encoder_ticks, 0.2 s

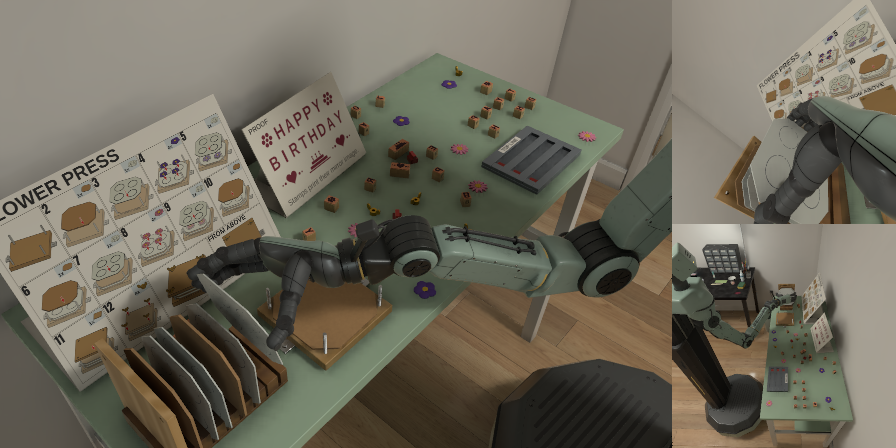R joints -62 23 93 -9 -37 90, 429 691 162, -7 97 -25, 100 7 -1, 115, tips 20 -27 139, 28 138 142, 5 138 143, -16 139 137. Torso joints 535. Base. Camera -67 930 823, 55 -47 -69, -66 -75 -1
1344,2306,3102,1945,1625,3070,115,20,-27,139,28,138,142,5,138,143,-16,139,137,535,0,0,2048

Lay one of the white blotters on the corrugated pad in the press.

1345,2318,3153,1950,1477,2995,115,18,-25,140,27,128,146,5,133,144,-16,139,137,535,0,0,2048
